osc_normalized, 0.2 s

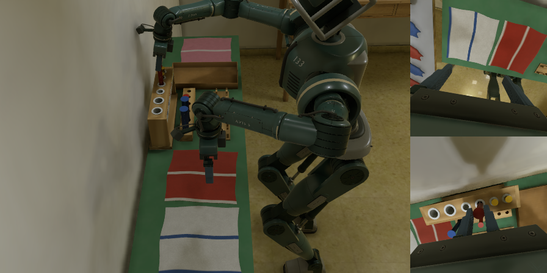R 607 -190 251, 21 1 -98, 1 -100 -1, 23. L 394 367 301, 0 0 -100, 0 -100 0, 110. Base. Camera 346 1184 1195, 5 -72 -69, -100 -3 -4

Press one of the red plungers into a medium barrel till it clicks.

[-0.001, -0.004, -0.035, 0.000, 0.000, 0.000, 0.72, 0.000, 0.000, 0.000, 0.000, 0.000, 0.000, -1.00, 0.000, 0.000, 0.000]
